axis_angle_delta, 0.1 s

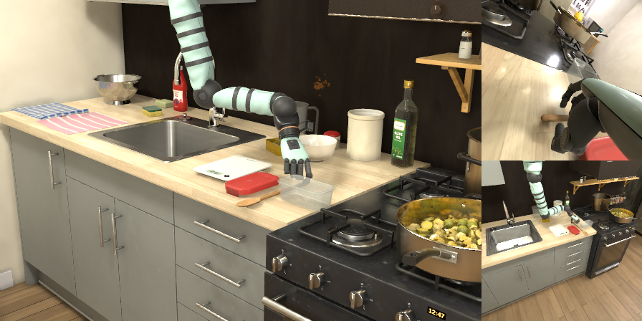R 473 61 925, 0 1 -100, 87 -50 0, 17, tips 15 24 108, 23 69 109, 5 44 74, -11 40 66, -27 37 59. Base. Camera 1591 -1277 1530, -68 67 -30, 70 72 0

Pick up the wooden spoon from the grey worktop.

position: 0.0 0.0 -0.1; rotation: 0.59 -0.81 -0.01 0.1; gripper: 1.7; thumb: 0.1 0.0 0.0; index: 0.0 0.0 0.0; middle: 0.0 0.0 -0.1; ring: 0.0 0.0 -0.1; little: 0.0 0.0 -0.1
